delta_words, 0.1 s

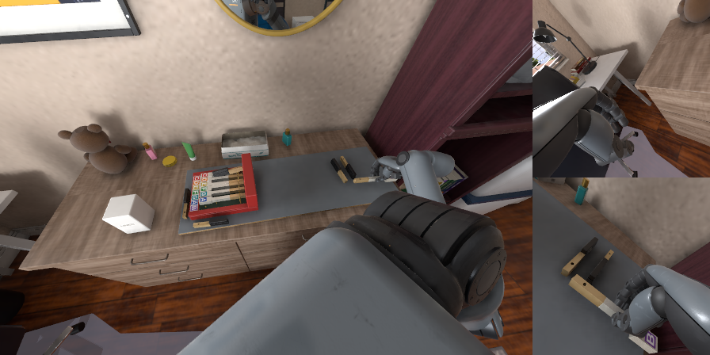R 447 592 449, 0 100 1, -15 -1 99, 7, tips 17 35 123, 25 59 125, 6 58 125, -13 42 57. L -625 472 -66, 0 100 2, 89 1 -45, 23, tips 17 -27 124, 25 -67 125, 6 -67 125, -14 -68 121. Base. Head -38 52. Camera 648, -2 79 61, 100 2 0

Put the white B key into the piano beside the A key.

R left 9 up 37 near 2 ccw 3 close 7t503523491i499489495m500488495r500500500 L right 0 open 1t500500500i500500500m500500500r500500500 B500500500
